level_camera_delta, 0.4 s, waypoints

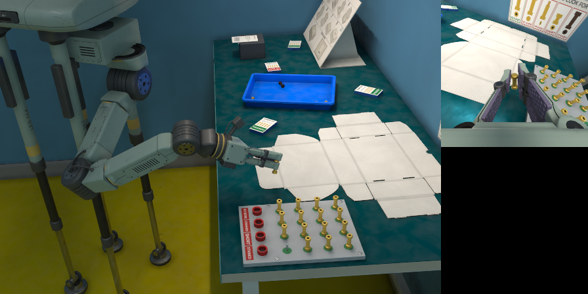R 90 728 1096, 88 43 18, 30 -22 -93, 13. Base. Camera 839, -3 53 85, 100 7 0

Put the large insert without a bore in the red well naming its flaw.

R452519419523525481495
